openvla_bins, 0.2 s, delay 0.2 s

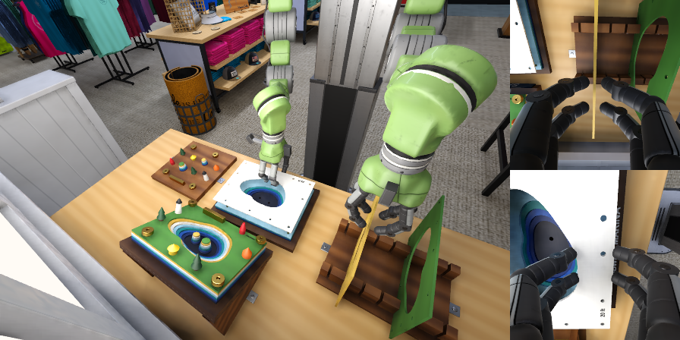R 66 15 744, 9 70 71, 49 -65 58, 40, tips 18 -28 146, 18 28 146, -18 28 146, -18 -29 146. L 223 91 430, 10 70 71, 84 32 -44, 13, tips 18 15 146, 18 -15 147, -18 -15 146, -18 14 146. Base. Camera 622, -10 -70 -71

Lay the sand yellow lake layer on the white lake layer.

128 128 128 128 128 128 51 128 128 128 128 128 127 128 128 128 128 128 128 127 128 128 128 128 128 27 128 128 128 128 128 128 128 128 128 128 128 128 128 128 128
